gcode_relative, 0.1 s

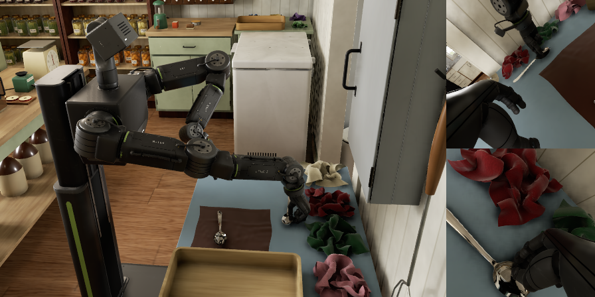R 650 -63 774, -42 -1 -91, 91 2 -42, 0, tips 14 37 102, 19 47 105, 5 46 104, -8 36 48, -19 35 44. L 404 66 847, 9 0 -100, -100 0 -9, 45, tips 13 -10 104, 20 -68 105, 5 -68 105, -8 -34 56, -18 -33 50. Base. Camera 596 -1253 1675, -13 87 -47, 99 13 -3

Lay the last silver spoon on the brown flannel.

T1 G91 G1 X-0.4 Y0.1 Z1.0
T2 G91 G1 X0.0 Y0.0 Z0.0 A0.0 B0.0 C0.0 S44.6
